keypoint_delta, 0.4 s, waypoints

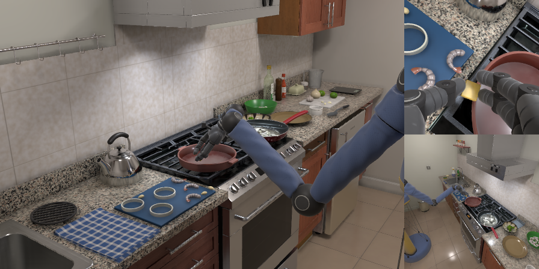R -32 735 1866, -59 78 19, 7 -18 98, 16, tips 0 -20 176, 15 16 177, -15 21 178. Base. Camera 1780, -1 32 95, 100 3 0

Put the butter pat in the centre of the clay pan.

R517503584509498540514504509t500502499i500499500m500495499 B500500500
